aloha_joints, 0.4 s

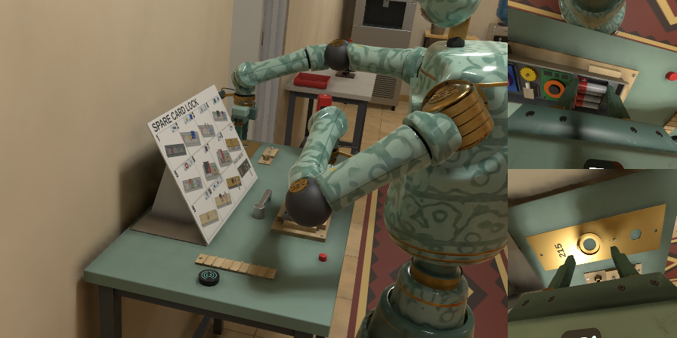R joints 98 30 -116 51 130 -83 42, 623 -316 56, 1 -1 -100, 2 -100 1, 66. L joints 59 23 -75 126 113 -138 -34, 318 59 52, 0 0 -100, 0 100 0, 49. Torso joints 324. Base. Camera 208 1251 613, 21 -90 -37, -96 -26 8
[1.037, 0.401, -1.307, 2.191, 1.964, -2.416, -0.597, 0.44, 1.713, 0.518, -2.030, 0.894, 2.277, -1.450, 0.725, 0.60, 0.324, 0.000, 0.000, 0.000]

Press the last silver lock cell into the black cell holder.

[1.020, 0.400, -1.308, 2.188, 1.942, -2.413, -0.608, 0.58, 1.713, 0.518, -2.030, 0.894, 2.277, -1.449, 0.725, 0.60, 0.324, 0.000, 0.000, 0.000]
